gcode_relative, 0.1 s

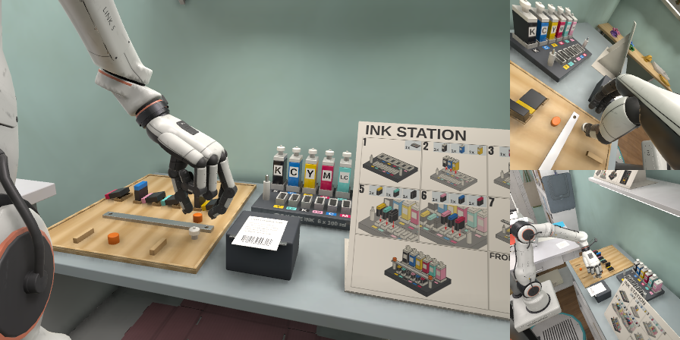R 523 6 80, 1 -1 -100, 6 -100 1, 38, tips 21 37 177, 34 96 179, 9 96 178, -14 57 94, -30 55 84. Base. Camera -72 -251 347, 93 23 -28, 24 -97 2

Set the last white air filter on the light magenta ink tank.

G91 G1 X-2.6 Y2.6 Z-4.8 A-0.2 B0.1 C-0.7 S37.7
